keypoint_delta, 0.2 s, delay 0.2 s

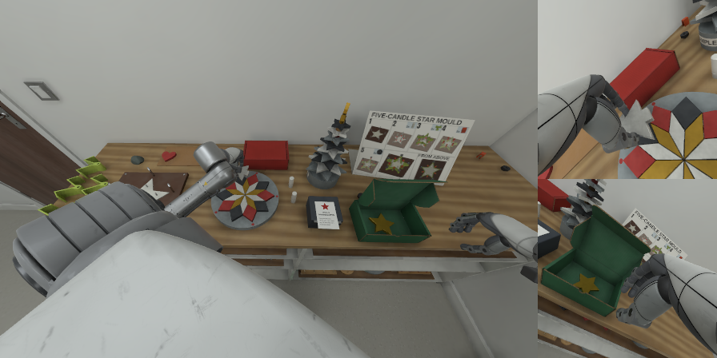R 534 490 184, 1 99 14, 6 -14 99, 29, tips 15 28 134, 24 74 136, 6 74 135, -12 74 131. L -128 577 515, 3 99 10, -28 11 -96, 22, tips 14 -23 134, 16 -73 135, 7 -48 68, -11 -46 60. Base. Head 36 51. Camera 695, 0 78 63, 100 0 0

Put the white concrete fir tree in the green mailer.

R500500500500501495500499504t500500500i500500500 L582498444508498518502500488t499472492i504527491m500501500r500500500 B500500500 E500499
